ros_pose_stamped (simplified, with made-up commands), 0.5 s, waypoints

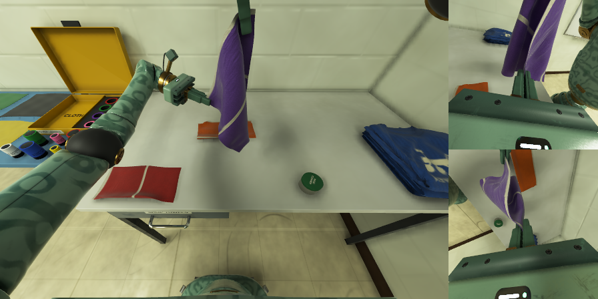R 564 -44 1239, 29 -25 -92, 95 -1 30, 2. L 600 52 1048, -34 -91 -22, -94 35 1, 2. Base. Head 0 49. Camera 174 0 1300, 66 0 -75, 0 -100 0
right_pose: {position: {x: 0.5636, y: -0.0439, z: 1.2392}, orientation: {x: 0.709, y: 0.677, z: 0.016, w: 0.194}}
right_gripper: {position: 0.0020}
left_pose: {position: {x: 0.6004, y: 0.0519, z: 1.0484}, orientation: {x: 0.450, y: -0.640, z: 0.354, w: 0.513}}
left_gripper: {position: 0.0019}
base: {forward: 0.0000, left: 0.0000, turn_left: 0.000}
head: {pan: 0.000, tilt: 0.849}

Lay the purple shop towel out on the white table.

right_pose: {position: {x: 0.5682, y: -0.0641, z: 1.2223}, orientation: {x: 0.705, y: 0.685, z: 0.058, w: 0.173}}
right_gripper: {position: 0.0000}
left_pose: {position: {x: 0.6008, y: 0.0624, z: 1.0609}, orientation: {x: 0.487, y: -0.672, z: 0.353, w: 0.432}}
left_gripper: {position: 0.0005}
head: {pan: -0.002, tilt: 0.849}
